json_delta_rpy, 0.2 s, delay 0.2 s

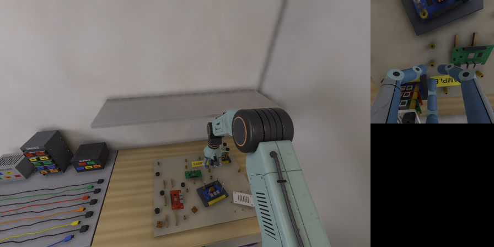R 575 -38 72, 0 1 -100, 59 81 1, 24, tips 0 -20 146, 17 10 147, -18 10 147. Base. Camera 56 195 734, 81 -14 -56, -17 -99 0

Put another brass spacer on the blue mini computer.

{"arm": {"position": {"x": 0.1, "y": 1.0, "z": -19.5}}}
